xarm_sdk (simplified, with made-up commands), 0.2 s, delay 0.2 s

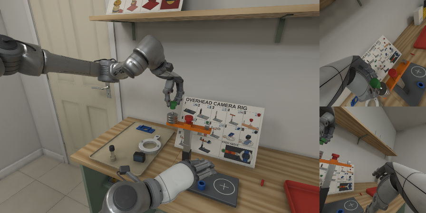R 710 78 224, 46 59 -66, 75 14 64, 104, tips 9 -10 133, 25 112 135, 6 113 135, -11 113 131. L 657 336 361, 0 0 -100, -67 -74 0, 26, tips 15 -27 134, 26 -69 136, 7 -70 135, -11 -47 60. Base. Camera 640 -343 624, -5 92 -38, 100 5 -1
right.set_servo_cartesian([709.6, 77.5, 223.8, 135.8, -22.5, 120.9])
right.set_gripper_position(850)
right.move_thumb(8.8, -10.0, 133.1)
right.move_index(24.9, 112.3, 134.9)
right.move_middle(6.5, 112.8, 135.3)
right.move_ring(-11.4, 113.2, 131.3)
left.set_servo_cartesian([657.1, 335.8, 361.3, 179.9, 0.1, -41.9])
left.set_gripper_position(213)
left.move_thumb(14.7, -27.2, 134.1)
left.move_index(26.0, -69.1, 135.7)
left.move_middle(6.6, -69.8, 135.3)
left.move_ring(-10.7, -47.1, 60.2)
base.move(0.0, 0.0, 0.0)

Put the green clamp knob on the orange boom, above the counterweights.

right.set_servo_cartesian([708.6, 78.4, 224.0, 135.8, -22.5, 120.9])
right.move_thumb(8.8, -9.9, 133.1)
right.move_index(24.9, 112.2, 134.9)
right.move_middle(6.5, 112.7, 135.4)
right.move_ring(-11.4, 113.0, 131.4)
left.set_servo_cartesian([656.0, 337.4, 351.8, 179.9, 0.1, -41.9])
left.set_gripper_position(95)
left.move_thumb(14.8, -39.2, 131.9)
left.move_index(24.0, -62.1, 133.7)
left.move_middle(6.2, -64.3, 133.3)
left.move_ring(-10.6, -47.1, 60.2)
